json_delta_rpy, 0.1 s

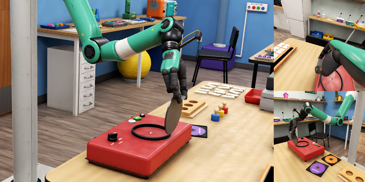R 741 -200 239, 37 0 -93, -1 -100 0, 18, tips 22 32 152, 23 84 154, 9 56 79. Camera 1215 -1503 626, -43 86 -26, 89 46 6

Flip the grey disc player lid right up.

{"arm": {"position": {"x": 0.7, "y": 0.1, "z": 0.0}, "grip": 0.04, "thumb": {"thumb_x": -0.5, "thumb_y": -1.7, "thumb_z": 0.4}, "index": {"index_x": -1.0, "index_y": 2.7, "index_z": 0.7}}}
